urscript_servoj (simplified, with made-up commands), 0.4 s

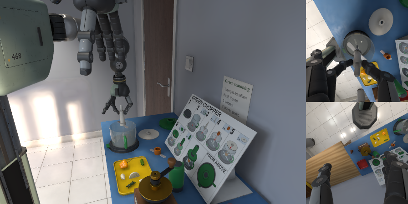R joints 154 34 -128 116 -72 46 72, 441 -200 1380, 0 0 -100, 0 100 0, 126, tips 0 -75 145, 23 74 147, 0 74 147, -23 74 147. L joints 90 67 -109 136 -76 -14 -27, 337 290 1051, 0 -1 -100, 100 -7 1, 17, tips 0 19 144, 23 -89 140, 0 -16 146, -23 -86 142. Torso joints 927. Base. Camera 584 -583 1436, -9 93 -35, 100 10 -1
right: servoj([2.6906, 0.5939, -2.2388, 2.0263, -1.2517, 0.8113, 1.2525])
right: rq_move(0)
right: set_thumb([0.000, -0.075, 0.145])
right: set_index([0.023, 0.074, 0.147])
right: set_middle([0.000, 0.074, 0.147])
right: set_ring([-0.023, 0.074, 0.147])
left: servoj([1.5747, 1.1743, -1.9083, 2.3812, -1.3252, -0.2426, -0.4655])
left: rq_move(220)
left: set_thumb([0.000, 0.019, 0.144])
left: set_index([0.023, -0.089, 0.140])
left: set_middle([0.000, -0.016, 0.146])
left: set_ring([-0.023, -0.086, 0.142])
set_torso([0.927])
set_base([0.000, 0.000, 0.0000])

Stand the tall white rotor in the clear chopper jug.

right: servoj([2.6899, 0.5927, -2.2389, 2.0253, -1.2513, 0.8115, 1.2526])
left: servoj([1.5486, 1.1731, -1.9165, 2.3626, -1.3028, -0.2675, -0.4879])
left: rq_move(249)
left: set_thumb([0.000, 0.013, 0.143])
left: set_index([0.023, -0.090, 0.139])
left: set_middle([0.000, -0.007, 0.144])
set_base([0.000, 0.000, -0.0001])
